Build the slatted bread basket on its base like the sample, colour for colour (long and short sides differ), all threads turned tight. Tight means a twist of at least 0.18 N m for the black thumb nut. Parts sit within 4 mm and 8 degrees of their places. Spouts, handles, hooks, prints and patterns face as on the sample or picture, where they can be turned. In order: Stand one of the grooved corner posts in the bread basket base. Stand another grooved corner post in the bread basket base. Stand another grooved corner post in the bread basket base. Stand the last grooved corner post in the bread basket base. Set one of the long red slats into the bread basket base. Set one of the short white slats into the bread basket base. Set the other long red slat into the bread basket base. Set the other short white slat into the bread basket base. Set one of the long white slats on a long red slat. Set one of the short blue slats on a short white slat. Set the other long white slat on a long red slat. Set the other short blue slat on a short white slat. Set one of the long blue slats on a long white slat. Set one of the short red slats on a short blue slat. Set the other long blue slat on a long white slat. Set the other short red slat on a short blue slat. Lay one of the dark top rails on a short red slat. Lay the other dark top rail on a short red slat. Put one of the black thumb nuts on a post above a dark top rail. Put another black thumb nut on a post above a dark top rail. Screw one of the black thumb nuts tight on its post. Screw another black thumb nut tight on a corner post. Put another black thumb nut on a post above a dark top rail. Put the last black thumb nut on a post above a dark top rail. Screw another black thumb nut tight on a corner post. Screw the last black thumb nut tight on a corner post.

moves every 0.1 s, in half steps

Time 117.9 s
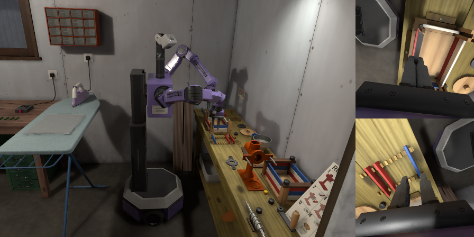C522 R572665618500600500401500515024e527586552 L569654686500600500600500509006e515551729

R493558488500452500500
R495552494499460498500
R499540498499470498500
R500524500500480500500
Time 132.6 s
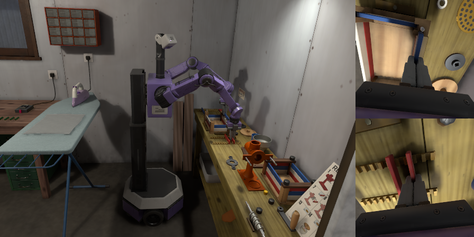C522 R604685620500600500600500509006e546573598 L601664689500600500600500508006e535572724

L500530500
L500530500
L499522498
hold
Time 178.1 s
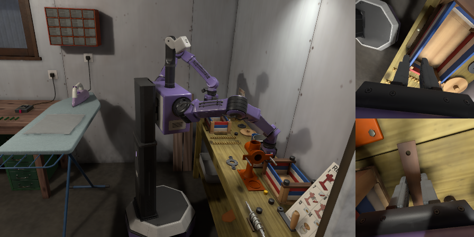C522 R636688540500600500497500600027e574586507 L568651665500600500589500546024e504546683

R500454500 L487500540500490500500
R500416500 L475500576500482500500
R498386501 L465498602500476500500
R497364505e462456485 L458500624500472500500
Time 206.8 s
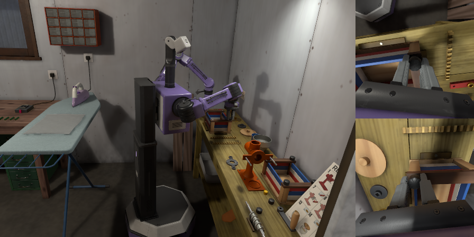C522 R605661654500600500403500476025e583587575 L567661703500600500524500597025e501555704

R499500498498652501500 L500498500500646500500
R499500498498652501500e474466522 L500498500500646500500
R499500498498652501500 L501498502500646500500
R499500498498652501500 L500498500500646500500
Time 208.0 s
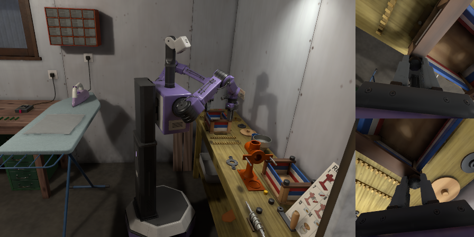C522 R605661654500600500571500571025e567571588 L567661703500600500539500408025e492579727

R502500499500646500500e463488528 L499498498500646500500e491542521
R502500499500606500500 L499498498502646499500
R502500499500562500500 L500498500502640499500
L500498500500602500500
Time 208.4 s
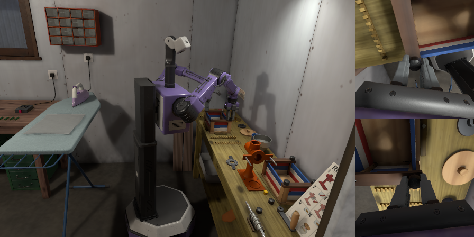C522 R605661654500600500597500523025e562570591 L567661703500600500463500407025e491585730

L500498500500560500500
hold
hold
hold
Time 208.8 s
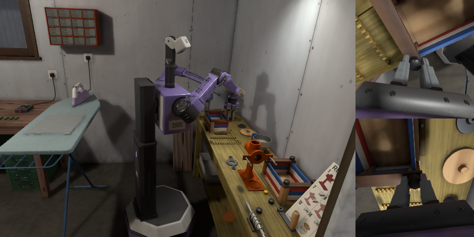C522 R605661654500600500598500521025e562570592 L567661703500600500448500415025e491586731

hold
R502498499500492500510 L500498500502494499510
R502500499500482500508 L500498500502482499508
R500500500500444500500 L500498500500446500500
R499500498500406500500 L499498498500408500500e502482493
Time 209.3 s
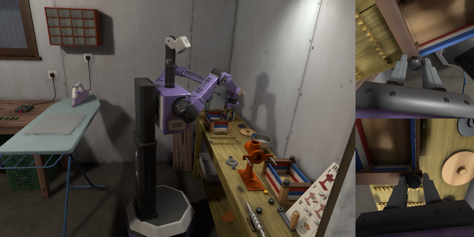C522 R605661654500600500596500529033e563570591 L567661703500600500456500410033e491586731

R500500500500376500500 L500498500500376500500
R500500500500362500500e538514468 L500500500500362500500
R500500500500358500500 L500500500500358500500
R500498500500356500500 L500500500500356500500
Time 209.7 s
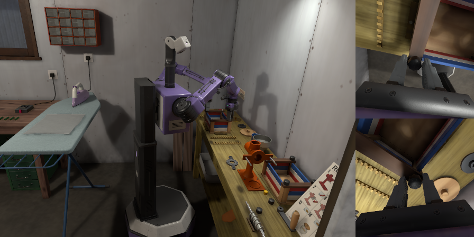C522 R605661654500600500554500584033e568572587 L567661703500600500523500403033e492581729

R500498500501356502500 L500500500500356500500e508460478
R500498500501356502500 L500500500500356500500
R500500500501358502500e538530468 L499500498500356500500
R502500499500356500500 L500498500500356500500
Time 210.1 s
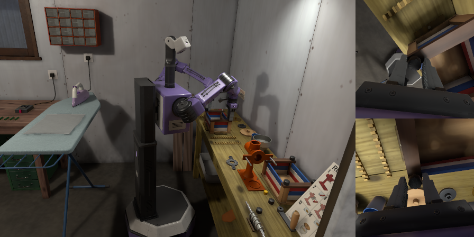C522 R605661654499600500479500598033e574576583 L567661703500600500585500448033e493574725

R502500499500356500500 L499498498500356500500
R500500500502356499500e532534476 L500498500500356500500e513450460
R500500500500356500500 L500498500500356500500
R499500498500358500500 L500500500500356500500
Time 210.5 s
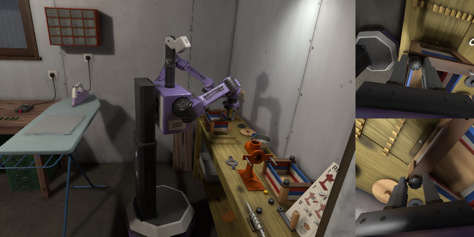C522 R605661654500600500416500554033e579581579 L567661703500600500597500523033e495566719

R500500500500358500500e526538481 L500500500500356500500e520450446
R500500500501356502500 L500500500500356500500
R500500500501356502500 L500500500500356500500
R500500500500356500500e520540483 L500498500500356500500
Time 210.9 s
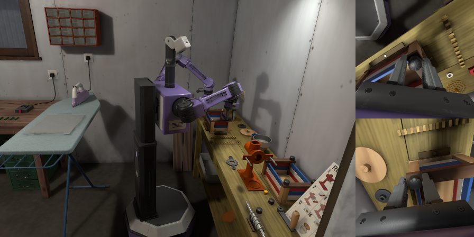C522 R605661654499600500402499479033e583587576 L567661703500600500552500585033e499558710

R500500500502356499500 L500498500500356500500
R500500500502356499500 L500498500500356500500e527466433
R502500499500356500500 L500500500500358500500
R502500499500356500500e514542491 L500500500500358500500
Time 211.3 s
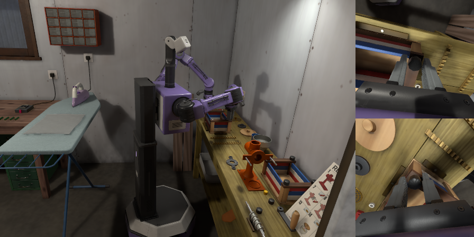C522 R605661654500600500446500416033e586593574 L567661702500600500476500597033e503552698

R500500500500356500500 L501500502500358500500
R500500500500356500500 L500500500500356500500
R500500500500356500500e508540491 L500498500500356500500
R500500500500356500500 L500498500500356500500
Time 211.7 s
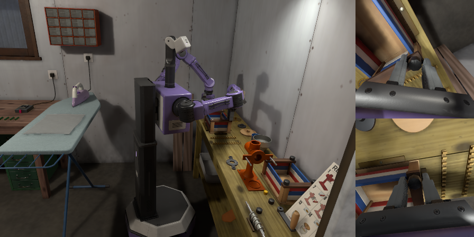C522 R605661654500600499521500402033e587599573 L567661703500600500415500552033e508549686

R500500500501358502500e507544496 L500500500500356500500
R500500500501366502482 L501500502500366500482
R500500500501406502500 L500500500500406500500
R502502499502460499500 L500500500500460500500
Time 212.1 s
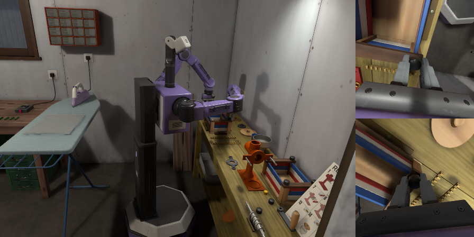C522 R605661654499600500581500441024e588605572 L567661703500600500402500482025e513548676

R500502500500532500500e499494496 L498500501500532500500
R500502500500590500500 L498502501500592500500
R500502500500630500500e497470500 L498502501500630500500e468502568
R500502500499646498500 L498500501500646500500
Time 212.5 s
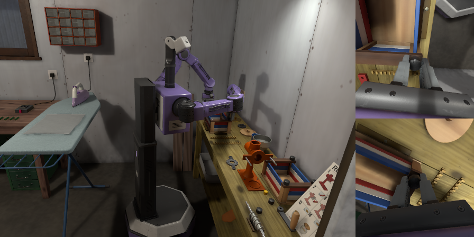C522 R605661654499600500560500420024e588602572 L567661703500600500401500513024e511548680

R500502500499652498500e493462501 L498500501500650500500
R500502500499652498500 L500500500500652500500
R502502499499652498500e490460506 L500500500500654500500
R502502499499652498500 L500500500500652500500
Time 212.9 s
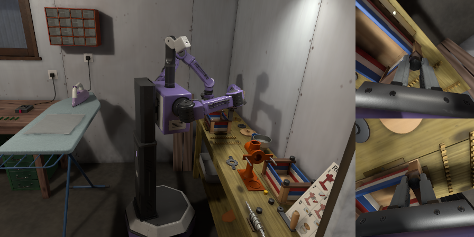C522 R605661654500600500481500402024e587596573 L567661703500600500442500582024e506550693

R502502499497654500500e485460510 L500500500500652500500
R500502500497654500500 L500500500500652500500
R500502500498654501500e483460514 L500500500500652500500e467544582
R500502500498652501500 L500500500500652500500
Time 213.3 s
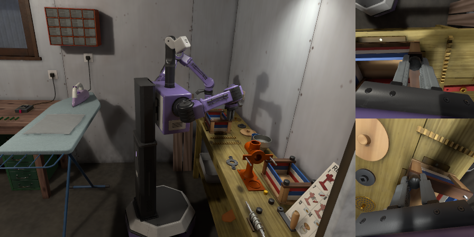C522 R605661654500600501415500448024e584589574 L567661703500600500522500598024e501555705

R500502500498652501500e479462518 L501500502500652500500
R500502500498652501500 L501500502500652500500
R500502500498652501500e475466521 L500500500500652500500
R500502500498652501500 L500500500500652500500
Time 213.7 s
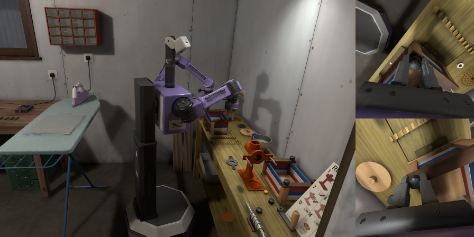C522 R605661654500600500402500518024e580583577 L567661703500600500581500559024e496563716

R500500500498652501500 L500500500500652500500
R500500500498652501500e471468524 L500500500500652500500e482558547
R500500500498654501500 L500500500500652500500
R500500500500654500500 L500500500500652500500
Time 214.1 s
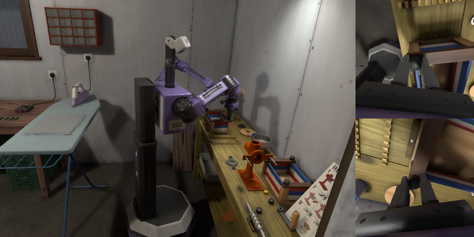C522 R605661654500600500456500590024e576577581 L567661703500600500595500470024e493572723

R502500499500652500500 L500500500500652500500
R502500499500652500500e465476527 L500500500500652500500e490550529
R502500499500652500500 L500500500500652500500
R502500499500652500500 L500500500500652500500
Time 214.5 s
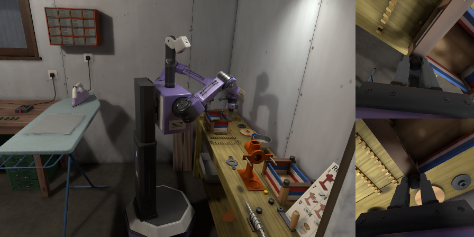C522 R605661654500600500537500593024e570573586 L567661703500600500542500409024e492580728

R502500499500652500500 L500500500500652500500
R502500499500644500500e462486529 L500500500500644500500
R502500499500606500500 L500500500500606500500
R502500499500562500500
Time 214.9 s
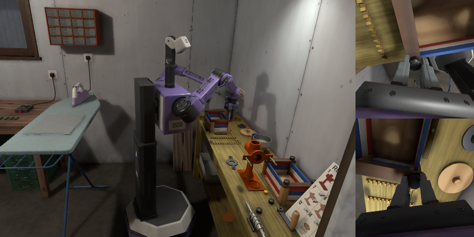C522 R605661654500600500591500541024e564570590 L567661703500600500466500406024e491585730

hold
L500500500500508500500
R500500500500498500500 L500500500500498500500
hold
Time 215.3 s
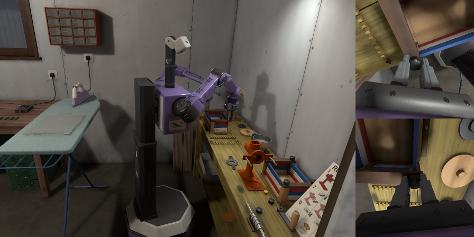C522 R605661654500600500595500530024e563570591 L567661703500600500456500410024e491586731

hold
hold
hold
L500500500500494500510
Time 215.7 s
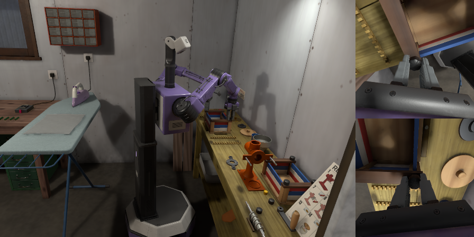C522 R605661654500600500595500532024e563570591 L567661703500600500458500409024e491586731

L500500500500482500509
L500500500500446500500
L500500500500408500500
L500500497500378500500
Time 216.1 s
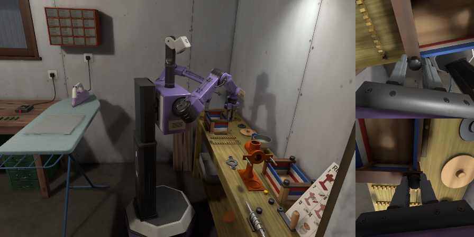C522 R605661654500600500595500532024e563570591 L567661703500600500479500402033e491584730

L500500500500362500500e506468485
L500500500498358501500
L500500500498356501500
L500498500500356500500
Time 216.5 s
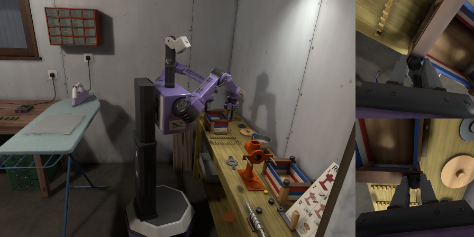C522 R605661654500600500595500532024e563570591 L567661703500600499552499414033e492578727

L500498500500356500500e510454471
L500498500501356502500
L500500500498356501500
L500500500500356500500e516450460
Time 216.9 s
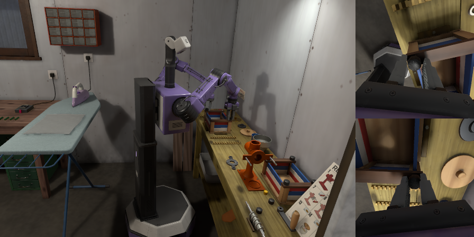C522 R605661654500600500595500532024e563570591 L567661702500600500597500476033e494571722

L500500500500356500500
L500500500500356500500
L500498500498360501500
L500498500498384501500e517462455
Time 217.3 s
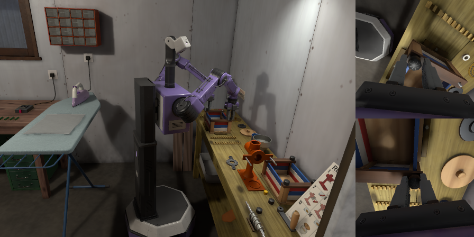C522 R605661654500600500595500532024e563570591 L567661702500600500586500551033e497562715

L500498500500414500500
L500500500500438500500
L500500500500448500500
L500500500500452500500
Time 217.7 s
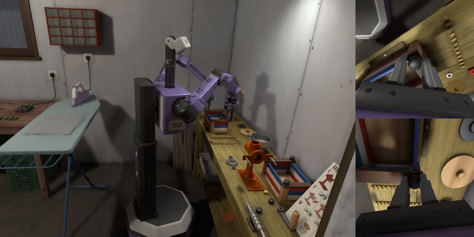C522 R605661654500600500595500532024e563570591 L567661702501600500559500581033e498558709

L500500500500448500500
L500500500500424500500e514480467
L500500500498396501500
L500500500498372501500
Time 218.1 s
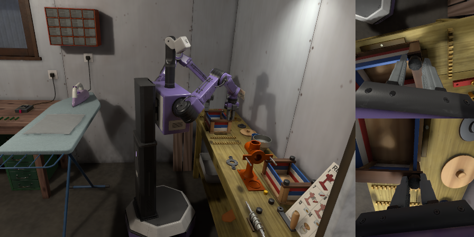C522 R605661654500600500595500532024e563570591 L567661702501600500522500598033e500555704

L500500500498362501500
L500500500501358502500
L500498500501356502500
L500498500500356500500e529482429
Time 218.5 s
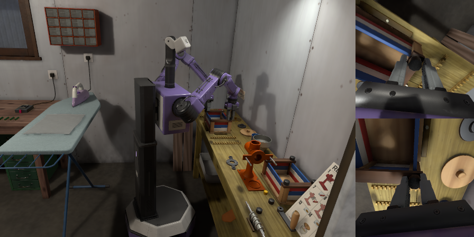C522 R605661654500600500595500532024e563570591 L567661702500600500448500585033e506550692

L501498502500356500500
L500500500500358500500
L500500500500358500500
L500500500500358500500
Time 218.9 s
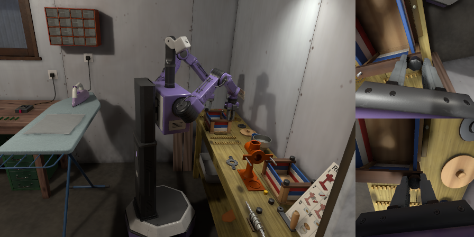C522 R605661654500600500595500532024e563570591 L567661702500600500403500524033e510548681

L500500500500364500482
L500502500500406500500
L500502500500460500467
L500502500500530500500
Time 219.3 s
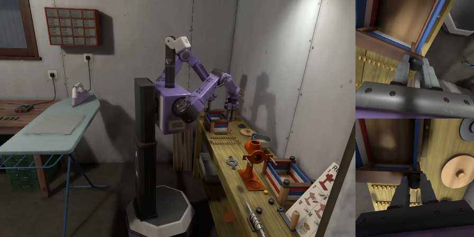C522 R605661654500600500595500532024e563570591 L567661702500600500406500466025e514549673

L500502500500586500500
L500502500500622500500e474498566
L500502500500638500500
L500502500499644498500
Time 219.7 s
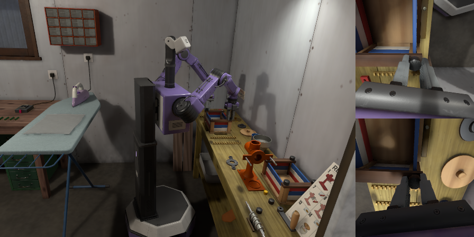C522 R605661654499600500595500532024e563570591 L567661702500600500402500518025e511548680

L501502502499646498500
L501502502499646498500
L501502502499646498500
L502502499499646498500
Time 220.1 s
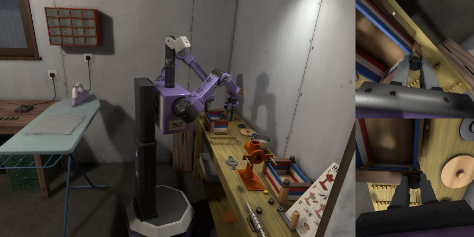C522 R605661654499600500595500532024e563570591 L567661703500600500443500582025e506550692

L502502499499646498500e466532581
L502502499499646498500
L502502499499646498500
L502502499499646498500
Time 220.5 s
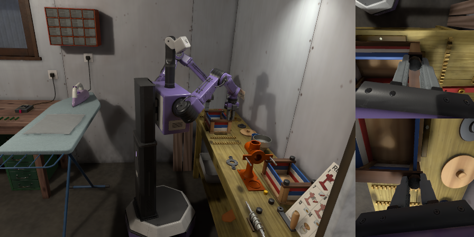C522 R605661654499600500595500532024e563570591 L567661703500600500518500598025e501555703

L502502499499646498500e472550576
L502502499499646498500
L502502499499640498500
R500500500 L500500500500486500500
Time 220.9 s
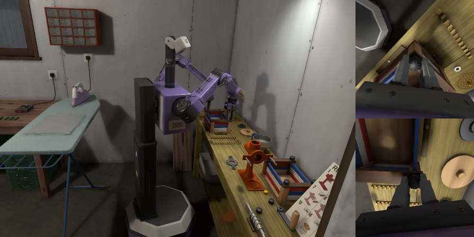C522 R605661654499600500595500532024e563570591 L567661703500600500581500558025e497562714

hold
hold
hold
hold
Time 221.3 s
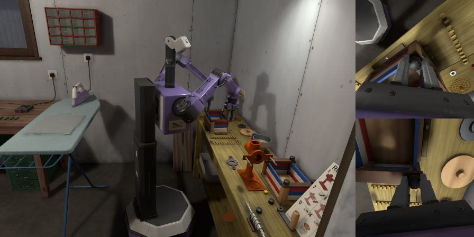C522 R605661654499600500595500532024e563570591 L567661703500600500566500575025e498559711

R500500500500500500510
R500500500500500500509
R500500500500496500500
R500500500500460500500
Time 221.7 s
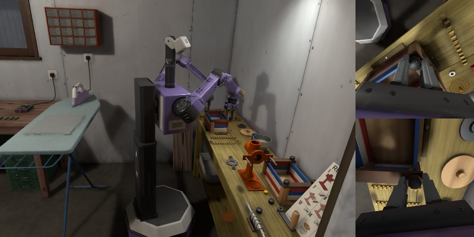C522 R605661654499600500594501533033e563570591 L567661703500600500565500576025e498559710

R500500500500418500500
R500500500502382499500
R500500500502364499500e537514469
R500500500502358499500
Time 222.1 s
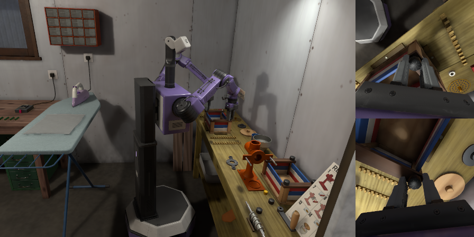C522 R605661654500600500566500575033e567571588 L567661703500600500565500576025e498559710

R502500499500358500500
R502500499500358500500
R502500499500362500500e538528471
R500500500500396500500
